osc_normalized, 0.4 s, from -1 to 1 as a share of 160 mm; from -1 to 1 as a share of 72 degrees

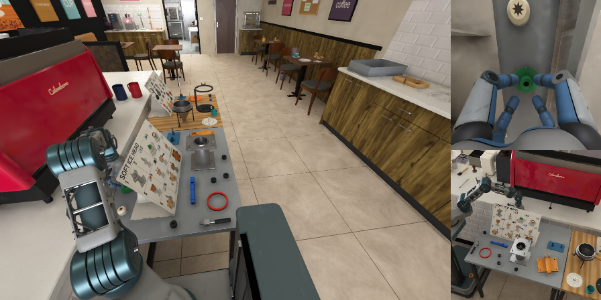R 348 -553 53, 1 -2 -100, 71 -70 2, 45, tips 0 -32 158, 33 0 158, 0 32 158, -33 0 157. Base. Head -98 39. Camera -71 76 724, -10 -76 -64, -99 13 0

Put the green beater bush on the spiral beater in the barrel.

[0.005, -0.007, -0.150, 0.011, 0.005, -0.001, 0.44, 0.000, 0.000, 0.000, 0.000, 0.000, 0.000, 0.000, 0.000, 0.000, 0.000, 0.000, 0.000, 0.000, 0.000, 0.000, 0.000, 0.000]
